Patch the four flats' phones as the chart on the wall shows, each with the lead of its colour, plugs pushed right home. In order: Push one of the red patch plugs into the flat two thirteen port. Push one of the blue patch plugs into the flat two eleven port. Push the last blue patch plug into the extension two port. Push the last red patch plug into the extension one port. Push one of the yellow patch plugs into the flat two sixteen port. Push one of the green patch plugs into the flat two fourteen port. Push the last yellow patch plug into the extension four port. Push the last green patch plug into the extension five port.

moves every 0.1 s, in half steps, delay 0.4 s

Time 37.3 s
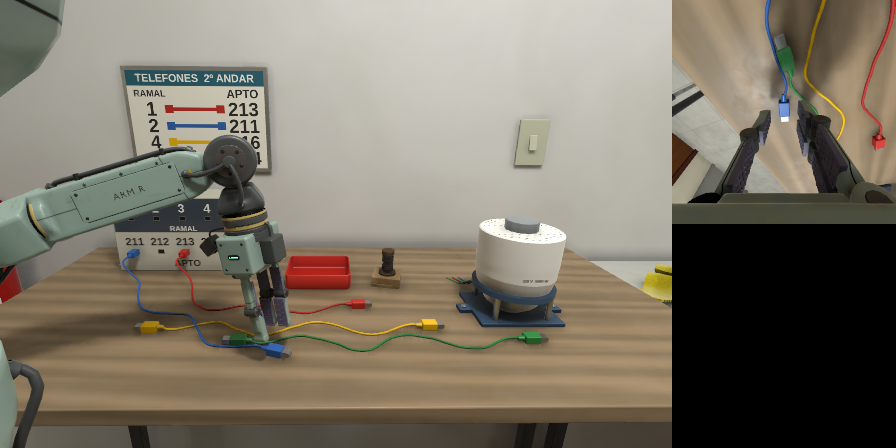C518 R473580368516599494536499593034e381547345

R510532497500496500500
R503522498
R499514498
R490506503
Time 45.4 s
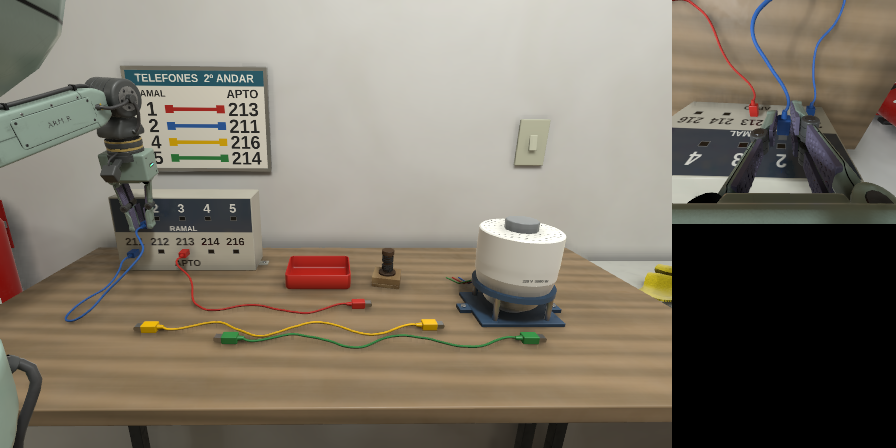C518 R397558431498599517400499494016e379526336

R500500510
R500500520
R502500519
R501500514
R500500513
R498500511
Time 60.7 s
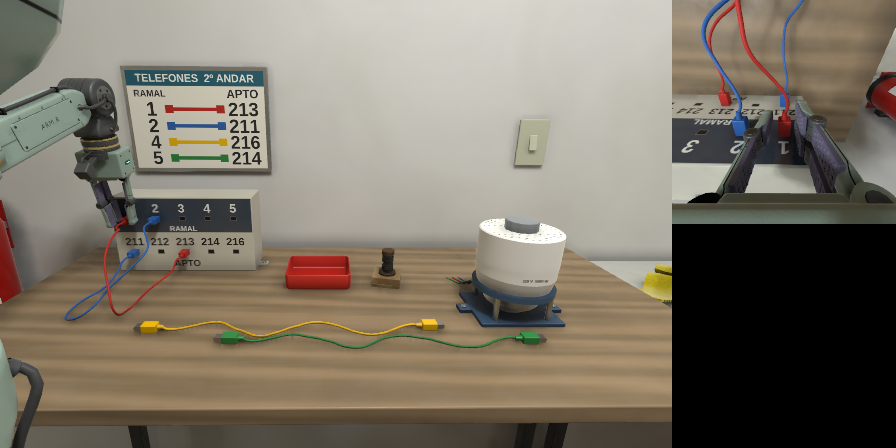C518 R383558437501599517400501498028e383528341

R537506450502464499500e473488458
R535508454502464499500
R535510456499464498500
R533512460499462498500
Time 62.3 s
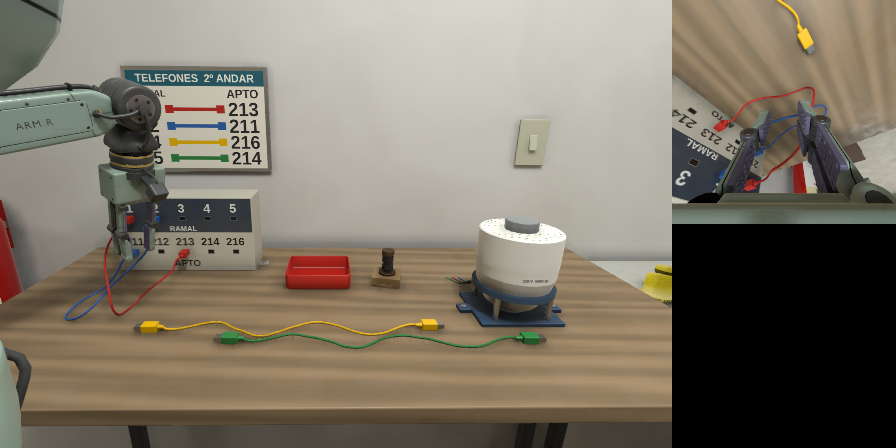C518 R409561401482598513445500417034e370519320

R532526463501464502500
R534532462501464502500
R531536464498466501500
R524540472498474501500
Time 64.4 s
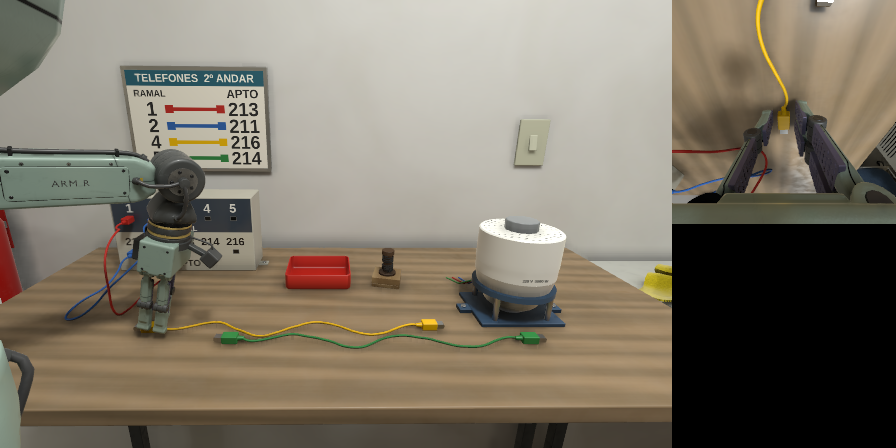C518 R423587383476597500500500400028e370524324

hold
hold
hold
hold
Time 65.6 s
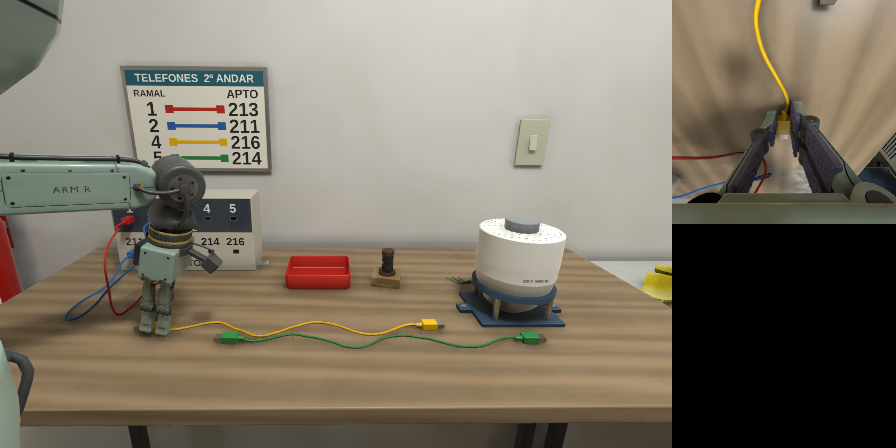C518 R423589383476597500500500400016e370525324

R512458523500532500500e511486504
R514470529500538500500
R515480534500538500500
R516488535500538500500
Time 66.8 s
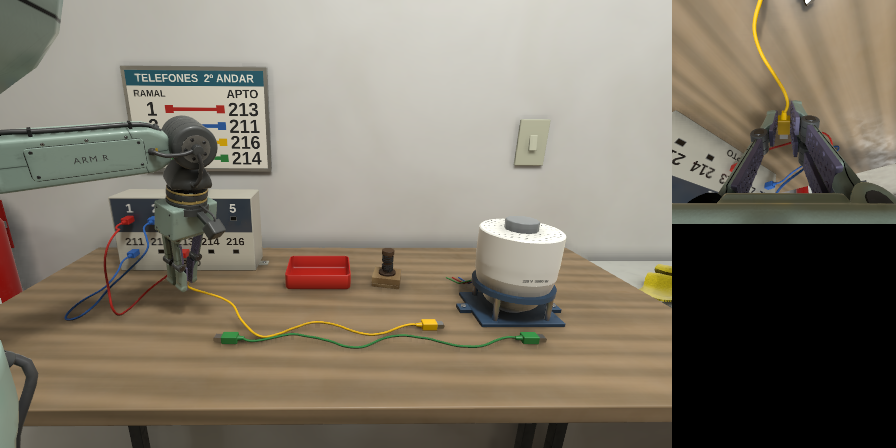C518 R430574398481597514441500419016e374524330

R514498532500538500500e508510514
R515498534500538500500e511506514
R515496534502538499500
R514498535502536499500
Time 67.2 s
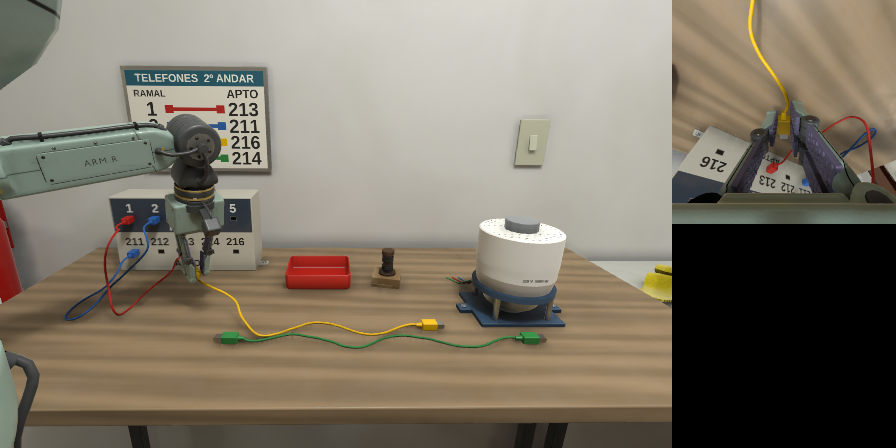C518 R433574405486597519420500440016e375527333

R513500538501536502500
R517500542501538502500
R516504545500536500500
R510514547502528499500e517514522
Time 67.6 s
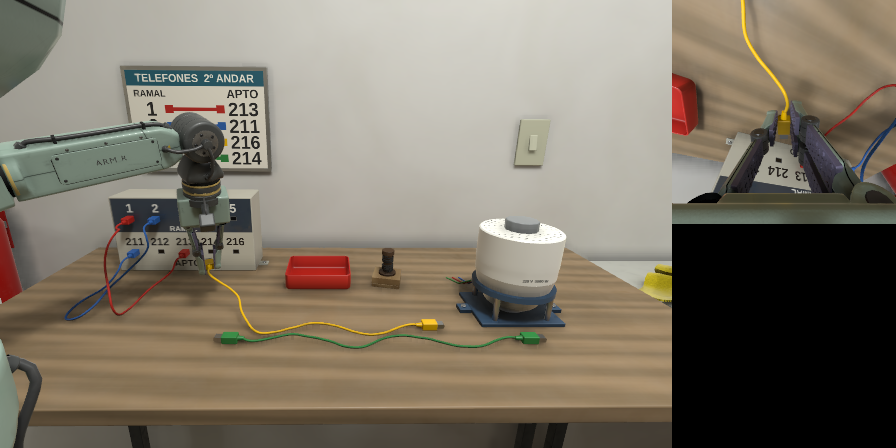C518 R437573413492597523406500465016e377530337

R505522546502518499500
R502520536
R502514526501502502500
R499506516
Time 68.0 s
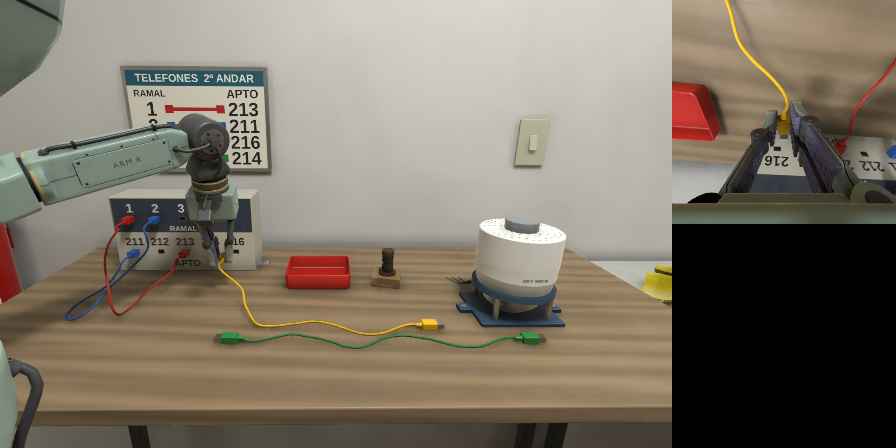C518 R440574422498597524400500492016e381534342

R499502508
R499500506
hold
hold
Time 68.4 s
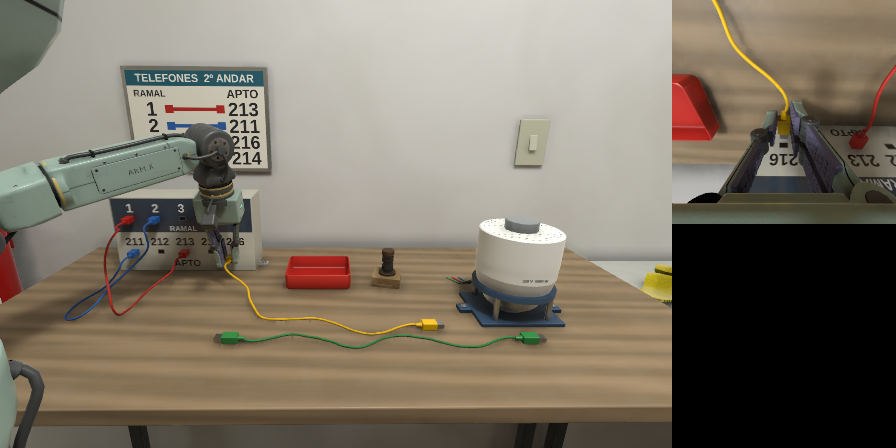C518 R441578430499597524400500498016e384537346

hold
R500500510
R500500520
R500500520
R498500514
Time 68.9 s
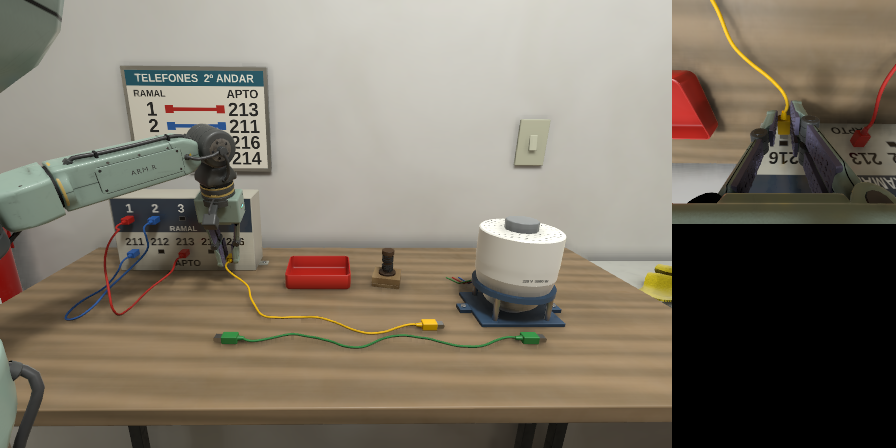C518 R441578431499597524400500498016e385537347

R498500511502500499500
R500500513
R499500516
R499500518
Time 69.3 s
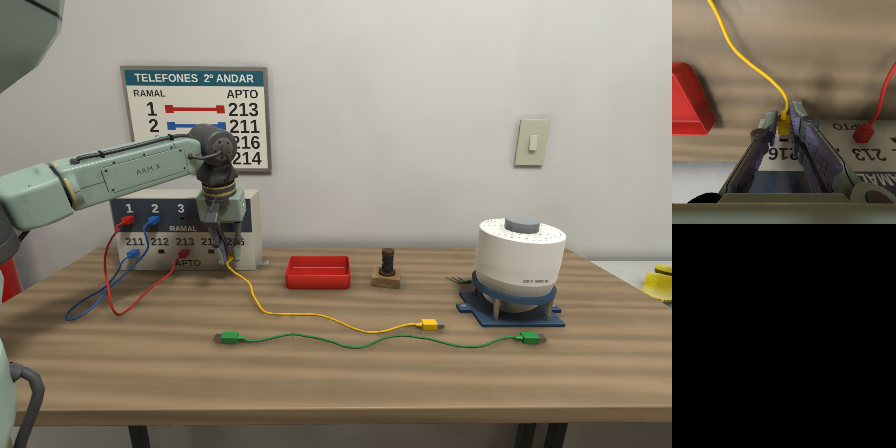C518 R441578434499597524400500498016e387537349

R499500518
R500500523
R501502524507500500500
R499502518
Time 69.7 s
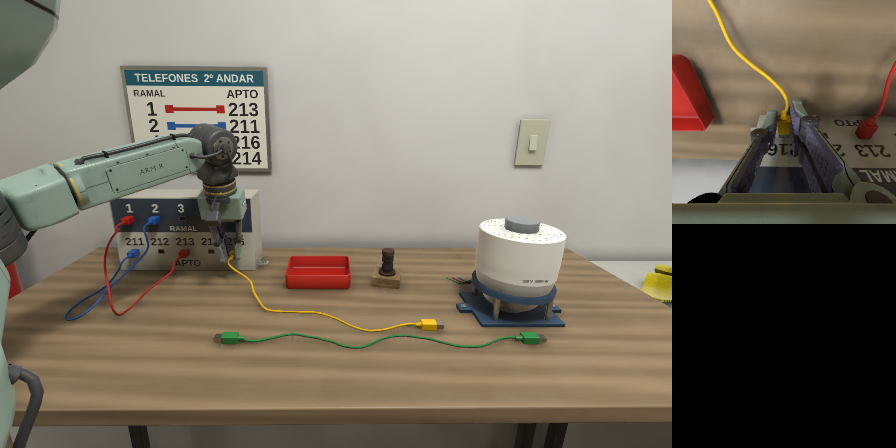C518 R440578436500597524400500498016e389538350

R500502520e503494500
hold
hold
hold
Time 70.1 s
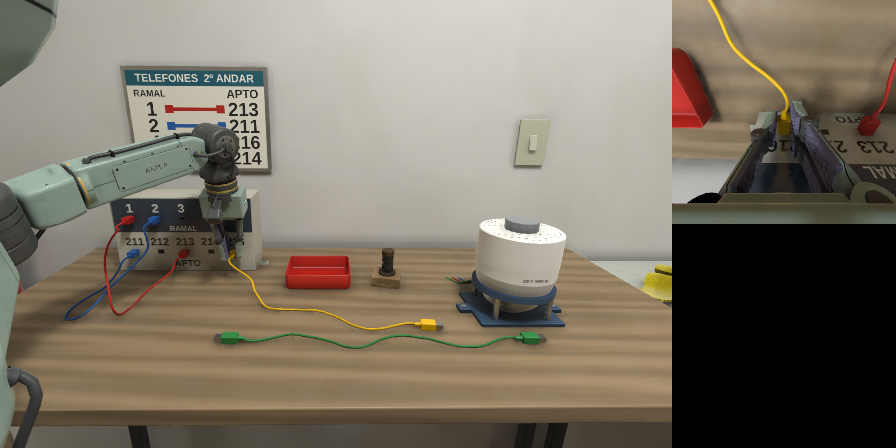C518 R440578437500597523400500498016e390538351

R500500510
R501500504504500499500
R500500500
R500500497
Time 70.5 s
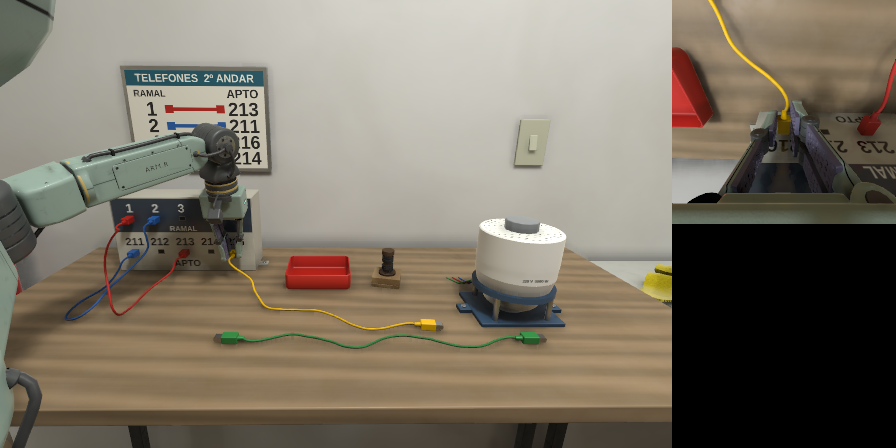C518 R440578438500597523400500498016e391537351

hold
hold
R500500497500500500512
hold
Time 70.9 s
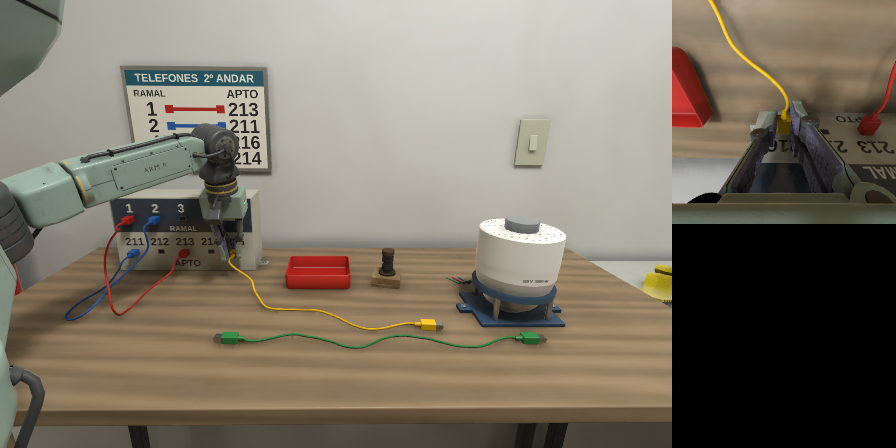C518 R440578438500597524400500498016e390537350

hold
hold
hold
hold
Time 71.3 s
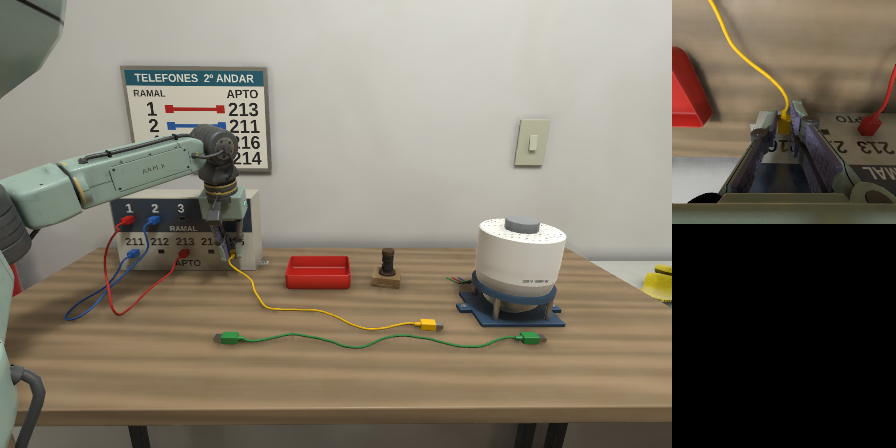C518 R440578437500597525400501498017e389537350

R503488490
R505466474
R509458456500492500506
R516470441498478501500e486470478
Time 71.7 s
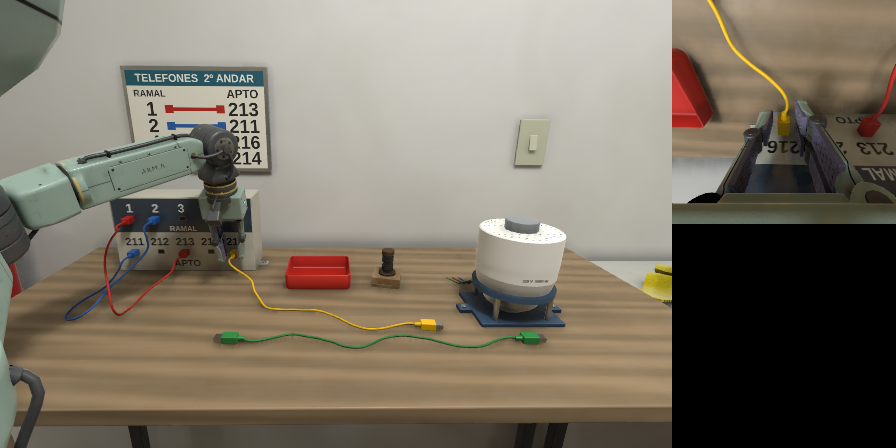C518 R440578437500597525400501498028e389537350

R519486438498468501500e486474478
R518498441498464501500e492476483
R516502448499462498500
R517502452499460498500
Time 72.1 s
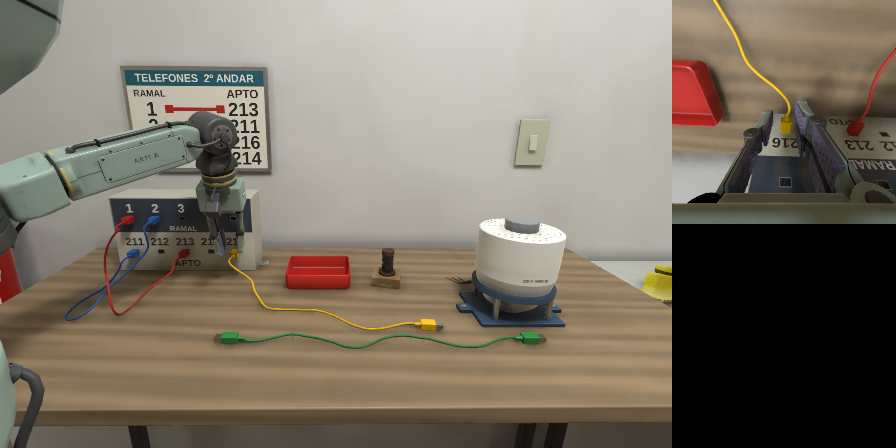C518 R442571430499597525400501493029e387534348

R515502456497462500500
R515504456498462501500
R516504458500462500500
R515502456499462498500e506480495
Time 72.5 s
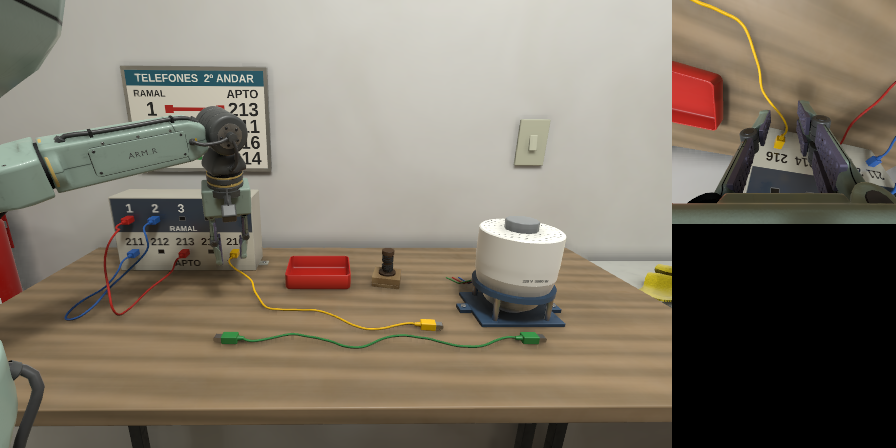C518 R446571417492597524406501465034e385529344

R514502459499462498500e508476494
R514502459500462500500
R514502459498462501500
R514502459498462501500
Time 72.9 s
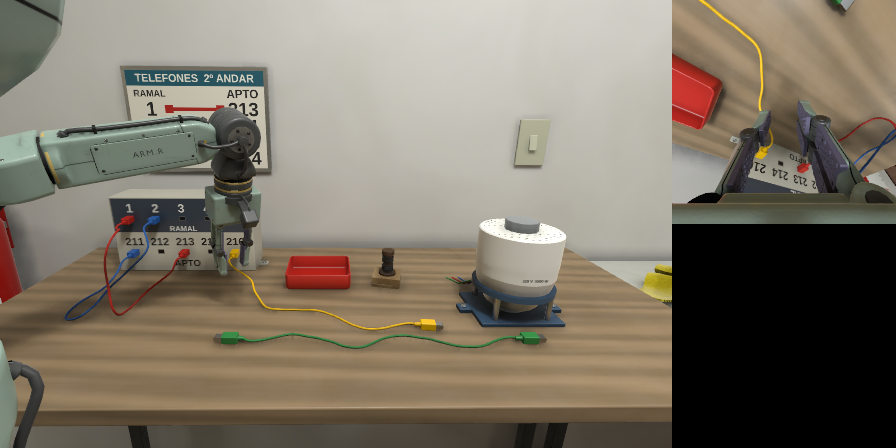C518 R449571408486597520420501440034e386526343

R514502459499462498500
R515502456499462498500
R515502456500462500500e508478494
R515502454500462500500e510476493
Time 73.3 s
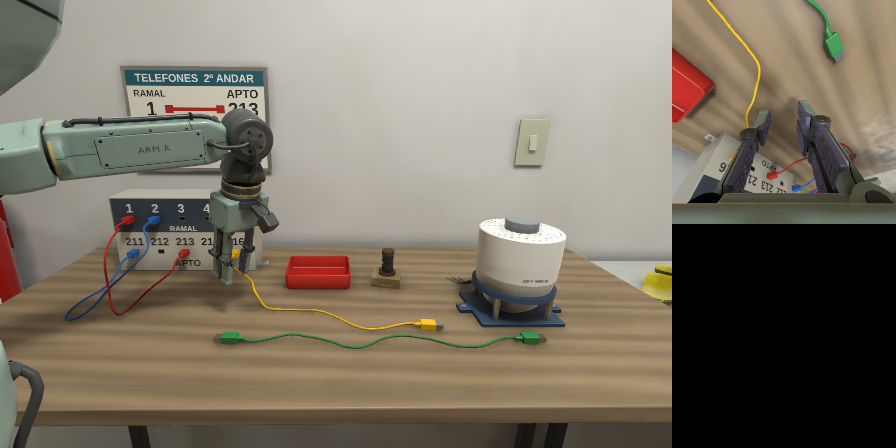C518 R452572399480597515441500419034e388521342

R516504451500462500500
R517510450497462500500e502508506
R517516452497466500500e498524514
R513526460500474500500
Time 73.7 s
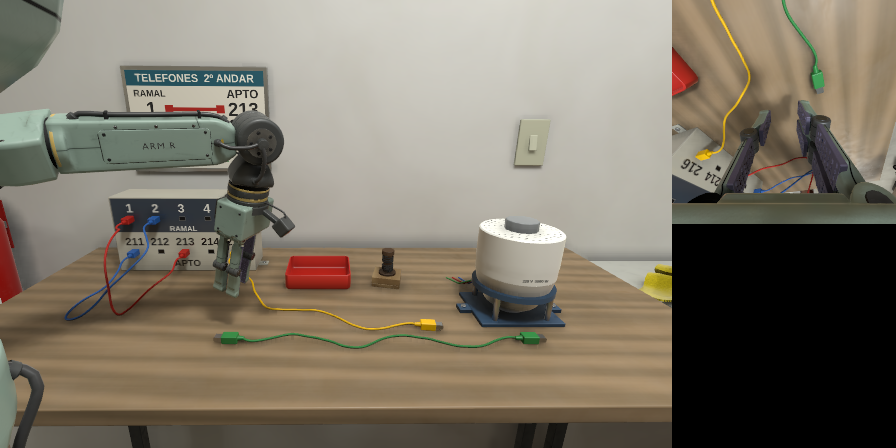C518 R456572389477597509467501406034e390518341

R508530471500482500500
R505524486
R502516496499498498500
R500508500
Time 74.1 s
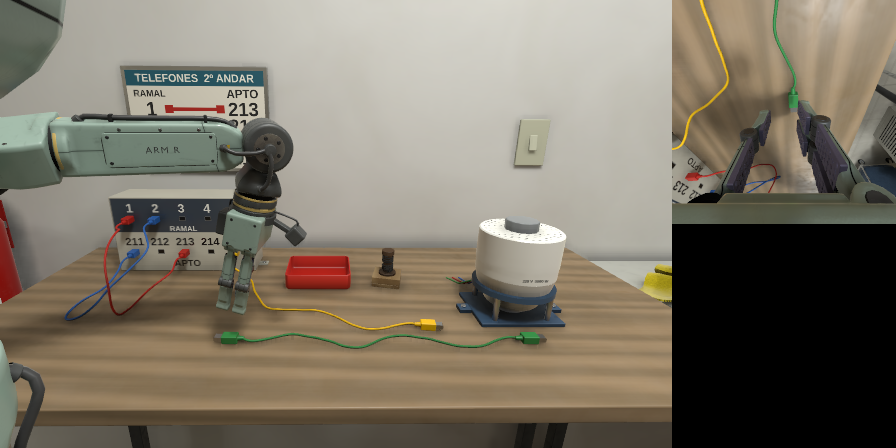C518 R459575378476597502493501400034e390518342

hold
hold
R498518501500500500494
R498534501
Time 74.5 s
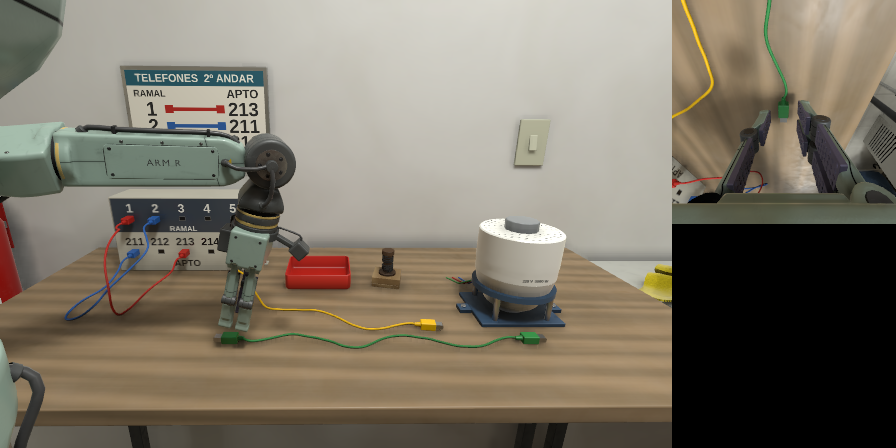C518 R460580375476597501498500400034e390520343

R498536501
R500530500
R500522500
R500514500
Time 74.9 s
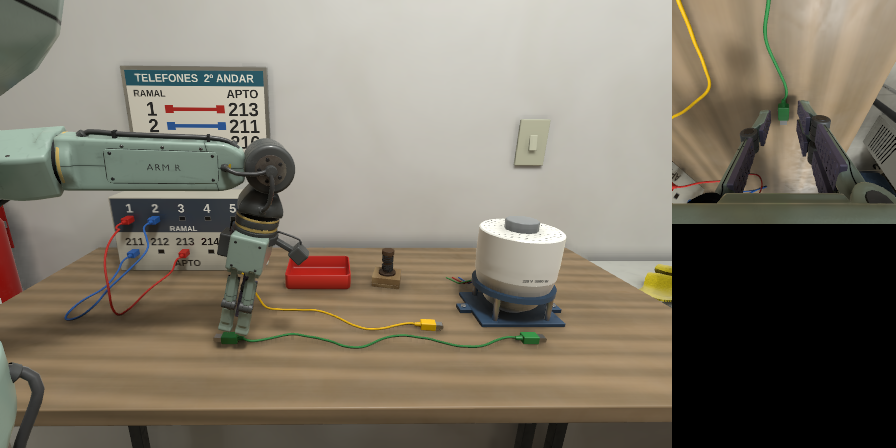C518 R460583375476597501499500400032e390521343

hold
R500502500
R500502500500500500472
hold
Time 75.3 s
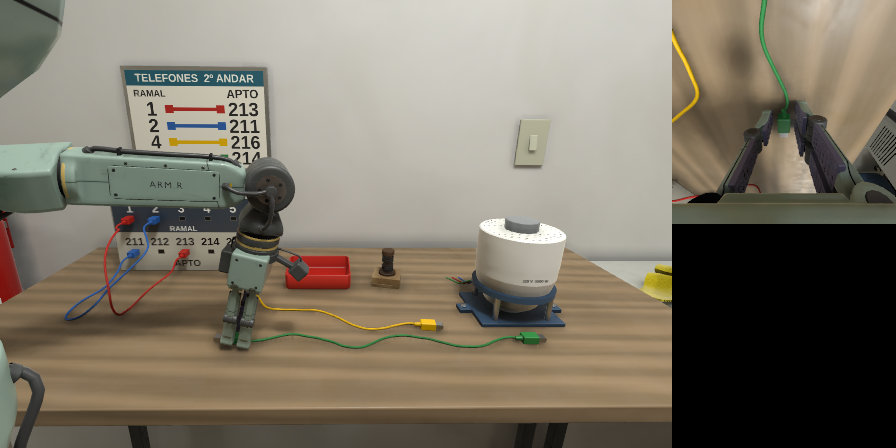C518 R459588376476597501499500400028e389524344

hold
hold
hold
hold
hold
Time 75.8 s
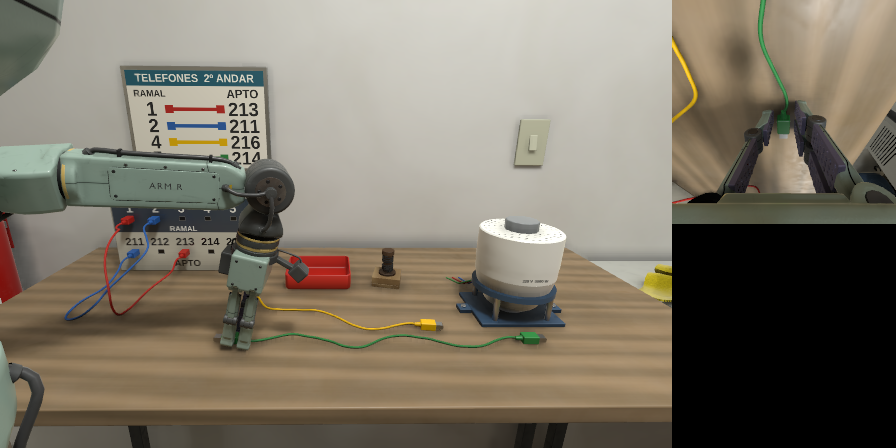C518 R460589375476597501499500400024e389524345

hold
hold
hold
R494472499500504500500
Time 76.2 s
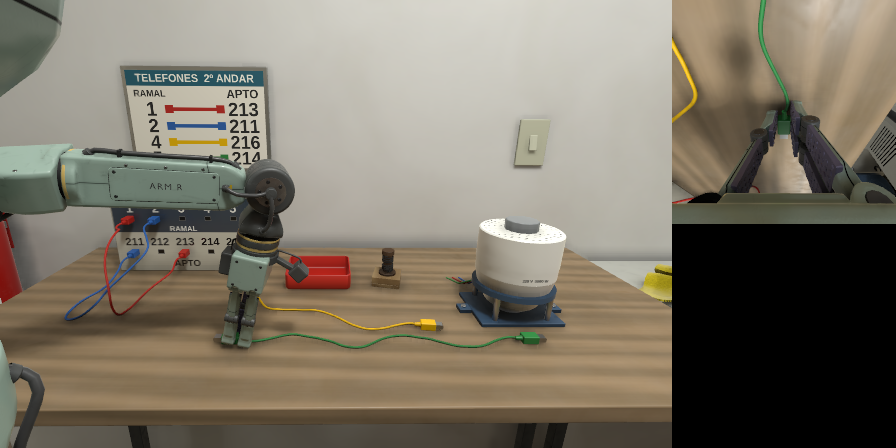C518 R460589375476597501499500400016e389524345

R486442498500510500500
R464434492500522500500
R442444486498532501500e452488449
R430464483498536501500
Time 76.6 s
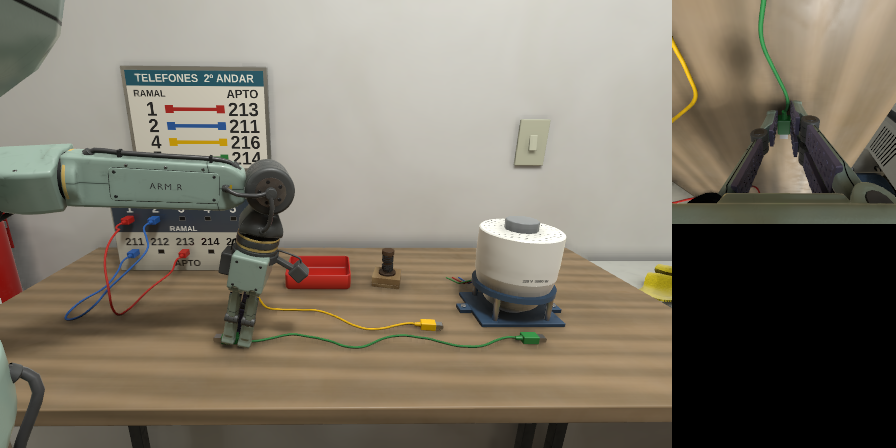C518 R460589376476597501499500400016e389524345

R427480483501538502500
R429488486500538500500
R430490493498538501500
R436492508498538501500e459520448
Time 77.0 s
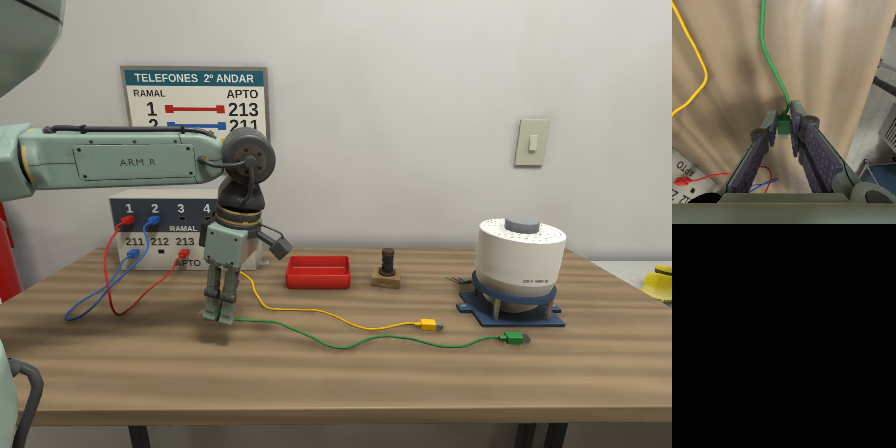C518 R452576374477597505483500401016e383521337

R448494527501538502500e474498452
R464496545501538502500e486498475
R479498556500538500500e498512504
R490500563500538500500
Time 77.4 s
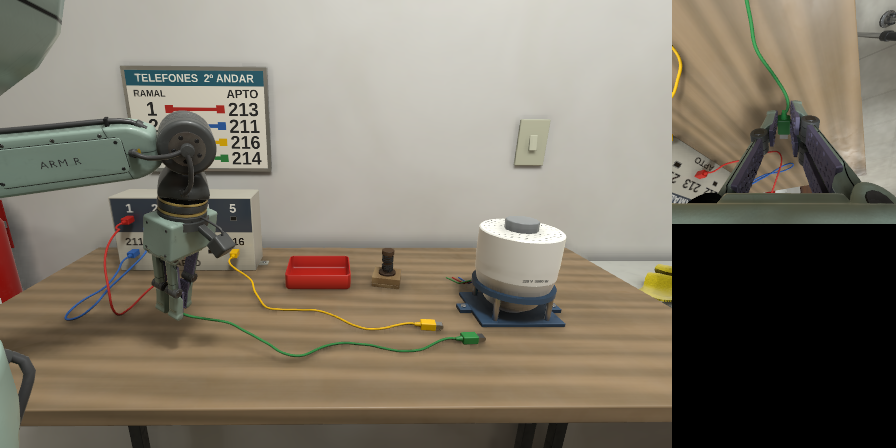C518 R436572371479597511455501411016e369527324

R497502562500538500500
R500502563501538502500
R498502564503538500500
R498500567502538499500e511514524
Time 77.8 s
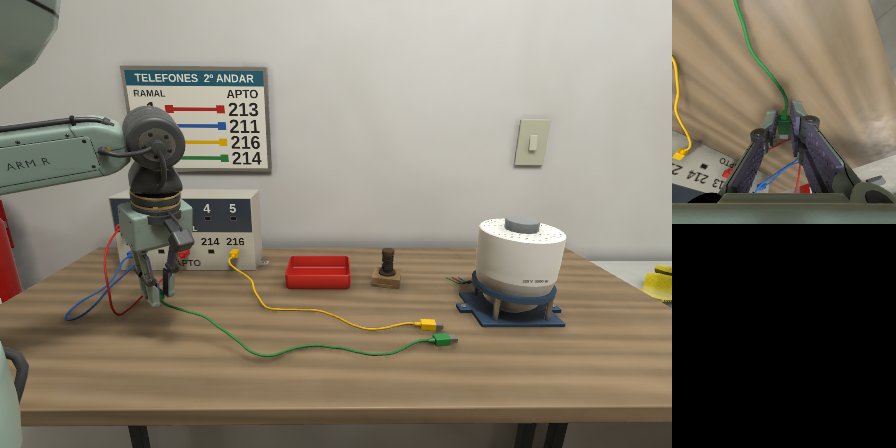C518 R428571380483597516431500428016e365529319

R497502570502538499500
R497502572503538500500
R498502577501538502500
R499506581501538502500e524516539
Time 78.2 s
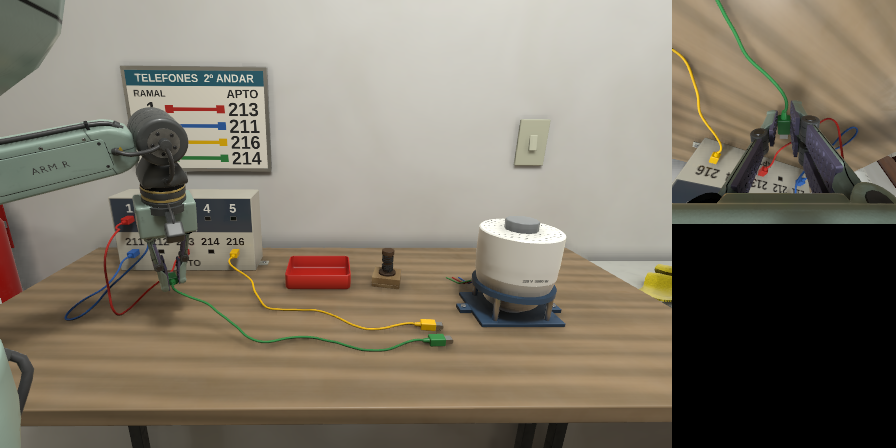C518 R427572394488597521413500450016e367534325

R499510581502536499500e526514538
R497518572502526499500e525514534
R500524560503514500500
R501522544503506500500
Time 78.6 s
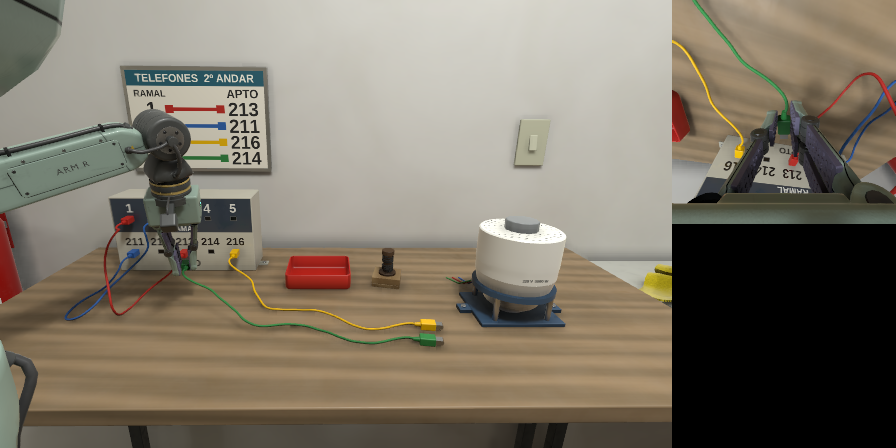C518 R426572410495597523403500477016e371538332

R500514530
R500506517
R502502509
hold
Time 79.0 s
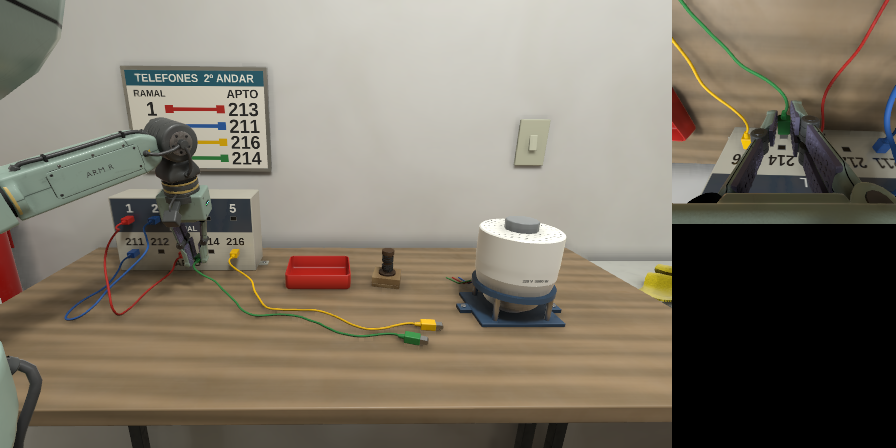C518 R426576426500597523400501497016e376541340

hold
R500500500
hold
hold
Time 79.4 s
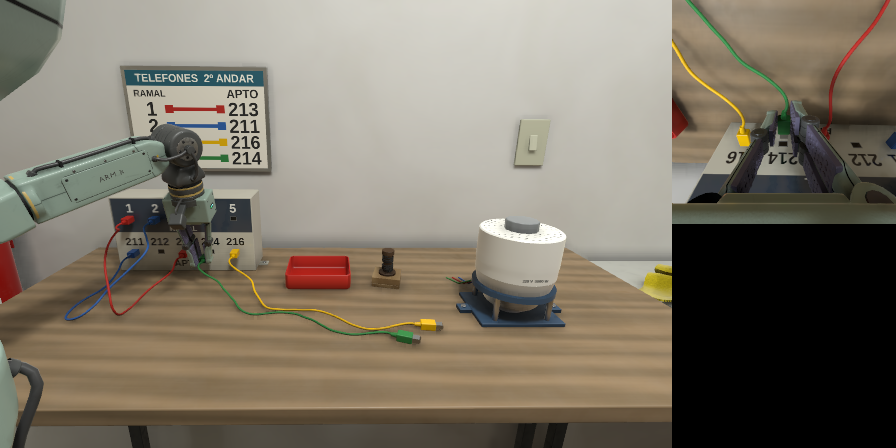C518 R426578430500597524400501498016e378542342

R500500510
R500500520
R500500517498502501500
R500500513
R500500513501500502500
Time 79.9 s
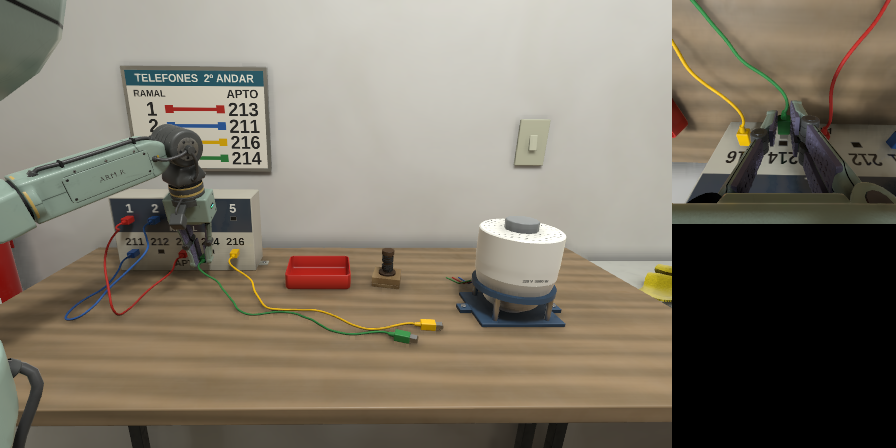C518 R426578431500597524400501498016e379542342

R501500512
R501500514
R500500517
R499500518
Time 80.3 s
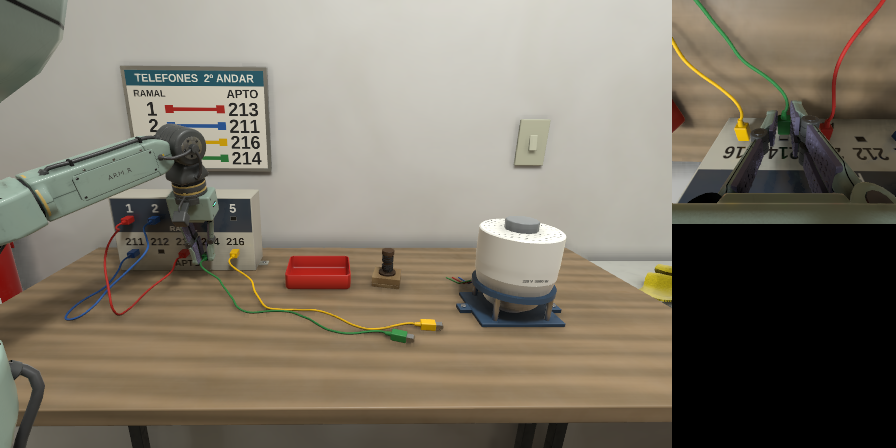C518 R426578434500597523400500498016e381542345

R500500520504500499500
R501502522e504496502
R500500517507500500500
R499502518507500500500
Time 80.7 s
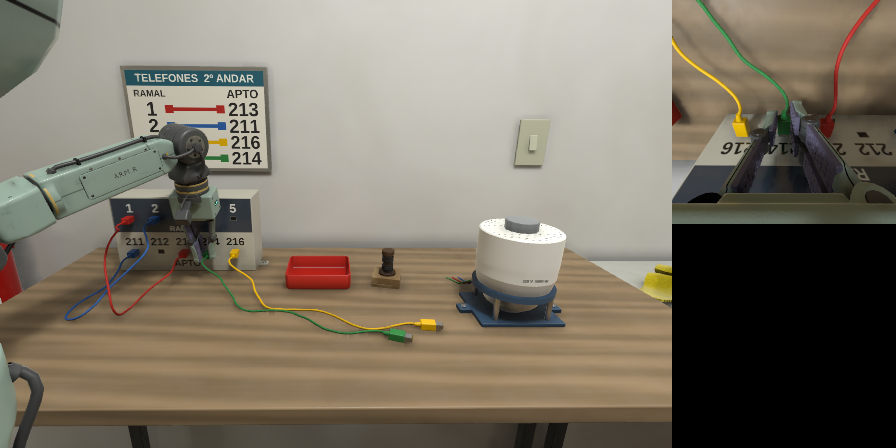C518 R426578436499597523400500498016e383542347

hold
hold
R501500512
R501500504504500499500
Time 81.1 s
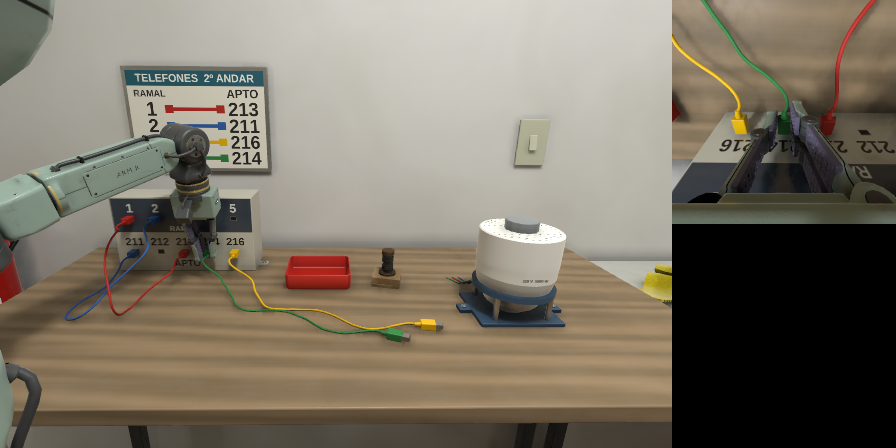C518 R426578437500597523400500498016e384542347

R500500500
R499500498
hold
hold
hold
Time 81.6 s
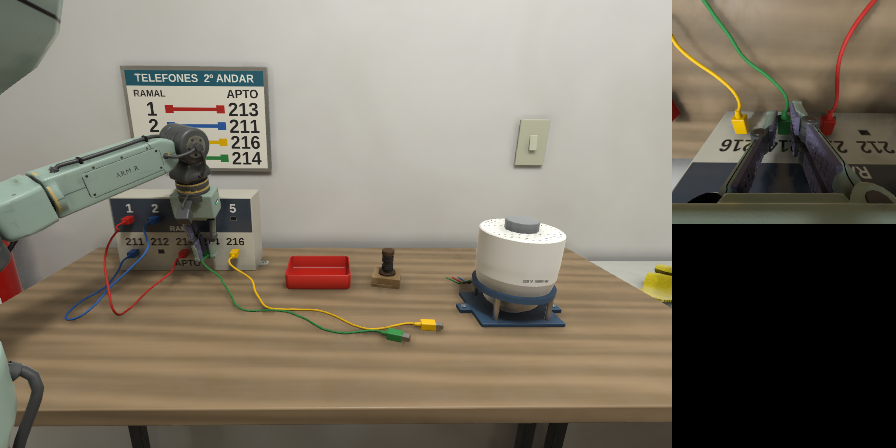C518 R426578437500597523400500498016e384542347

hold
R500500497
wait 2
R499498496498500501512
hold
R499500498
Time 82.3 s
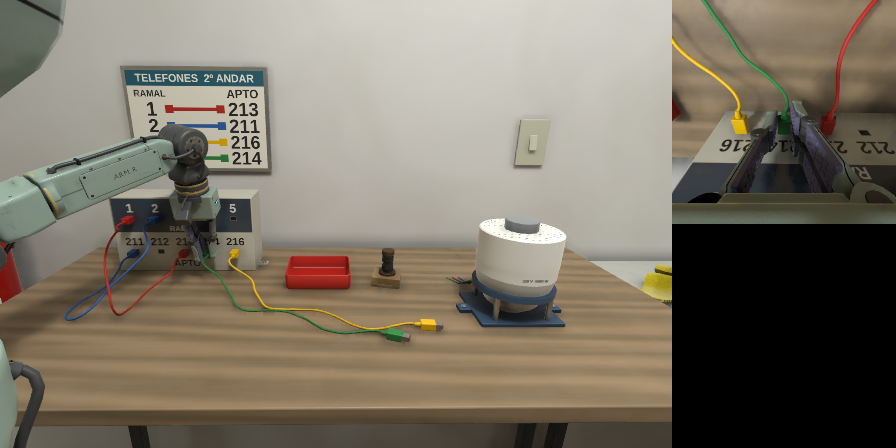C518 R426578437500597524400500498016e383542346

hold
hold
hold
R507486492
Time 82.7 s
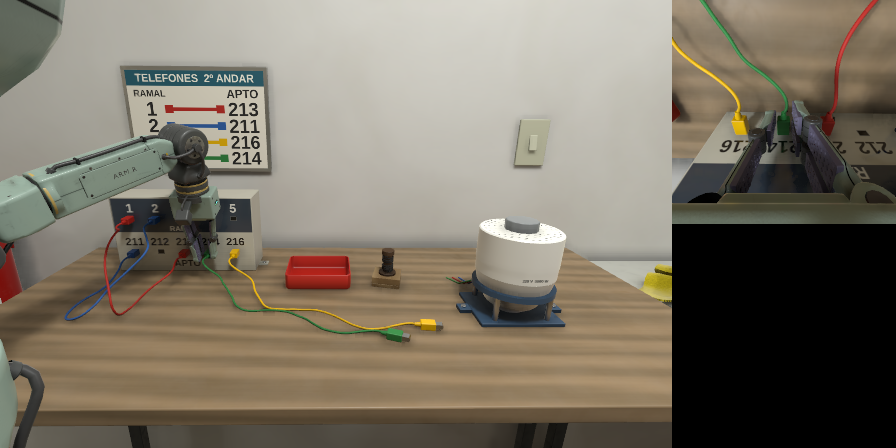C518 R426578437499597524400500498023e383542346

R517464480
R540456467500508500506
R569472458499522498500e506482501
R589488455497532500500e511488504
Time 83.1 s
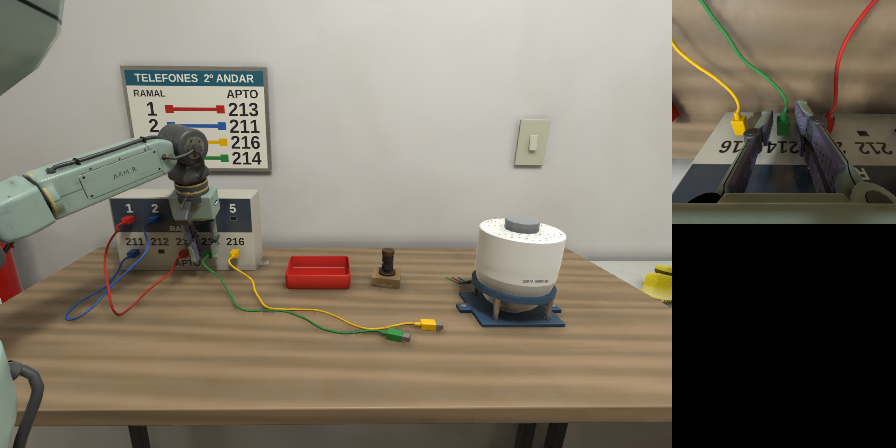C518 R426578437499597524400500498028e383542346

R593498457498536501500e518496514
R590502460498538501500e518508517
R585502463497538500500e520504517
R578502467497538500500
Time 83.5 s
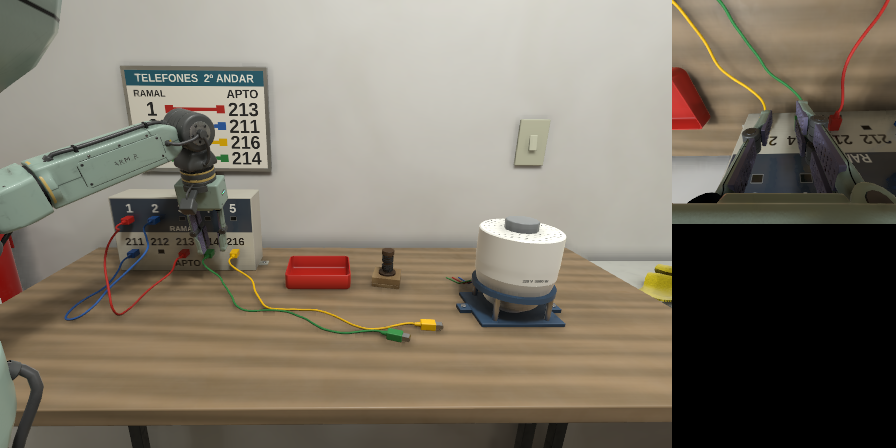C518 R435571430502597524400500505033e383538346

R576502468497538500500
R572504469497538500500
R570504470499538498500e527502520
R570502470500538500500
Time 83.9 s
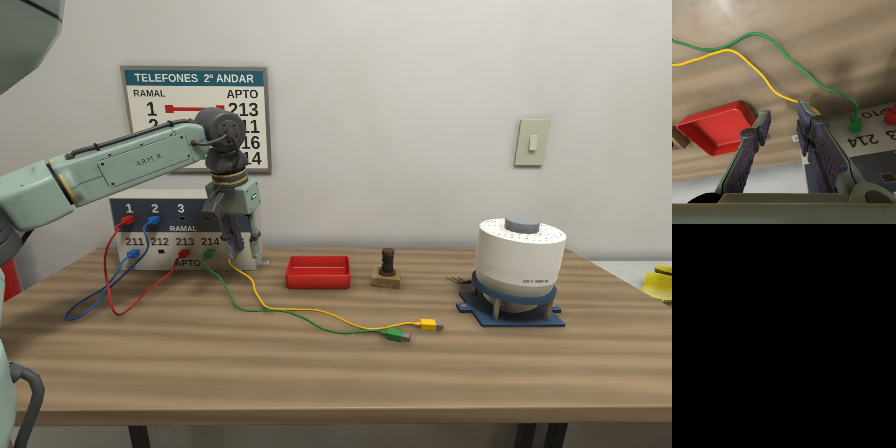C518 R454571421507597521406500533034e387538349

R572500469498538501500
R568502471498536501500
R567502472500538500500
R570502470500538500500e540502520
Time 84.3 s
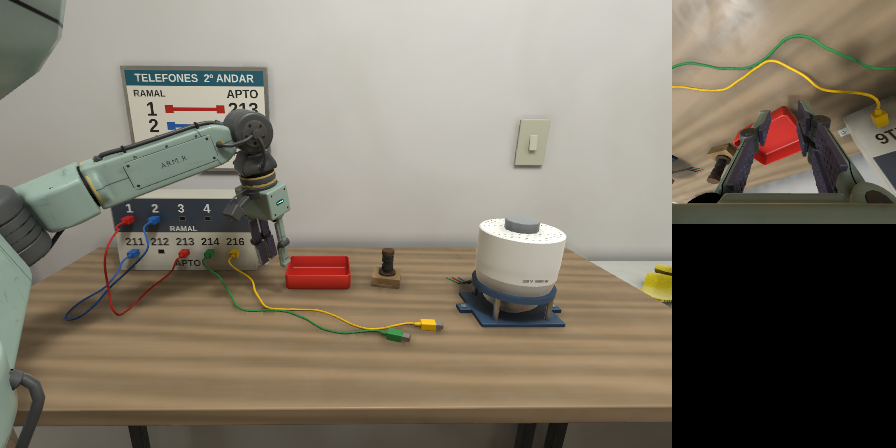C518 R470571414513598517419500559034e393539353

R570502470498538501500e542500519
R572502469498538501500e548502521
R573502467498538501500e553500520
R575504466498538501500e557500520
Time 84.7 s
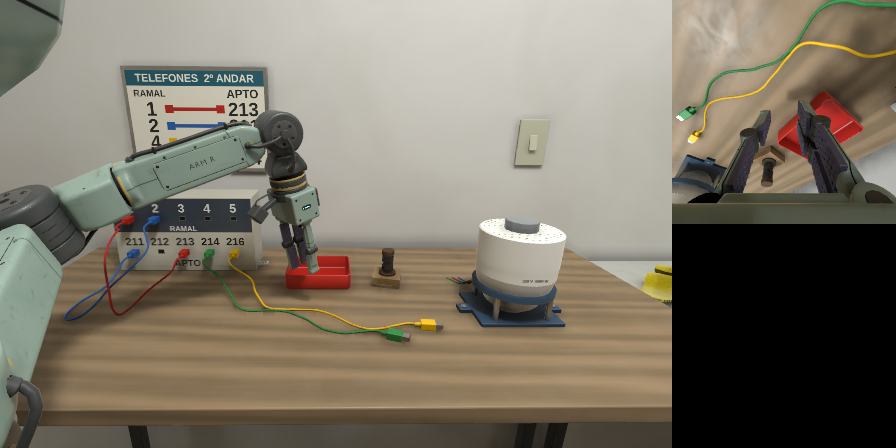C518 R486572407516598513440500580034e401541358

R576502468500538500500e559502518
R580502467500538500500e562502516
R585502463500538500500e571500514
R585504463500536500500e574500512
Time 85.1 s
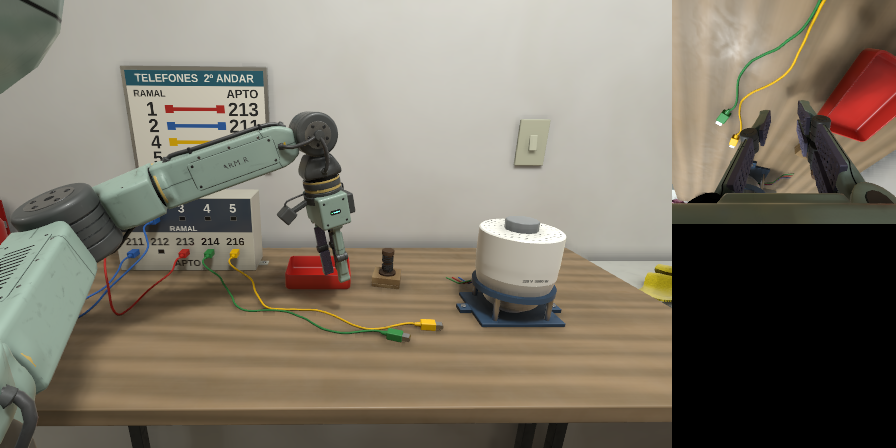C518 R502572400518598507465500594034e412541362

R579508465501530502500e569504508
R570516470500526500500e559506506
R550526480500518500500
R529528488500510500500
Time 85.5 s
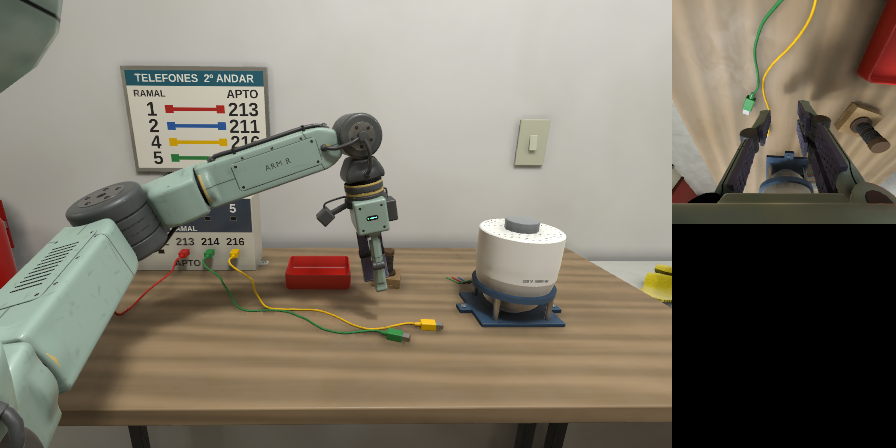C518 R520573392518598501494500600034e427541366

R512526493
R503516498
R500508500
hold
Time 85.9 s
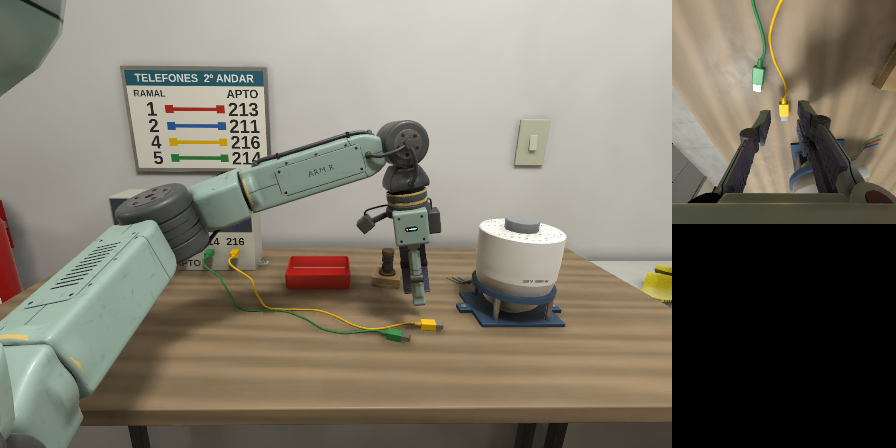C518 R534576386517599497514500599034e440542367

hold
hold
R497516502502496499494
R495534506502492499500
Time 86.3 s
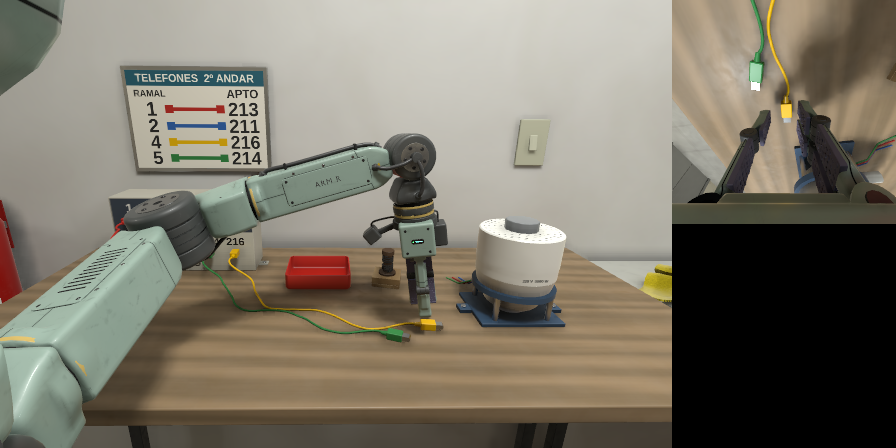C518 R536580385517599497516500599034e441544368

R495538506500494500500
R497532502500496500500
R500520500
R500514500
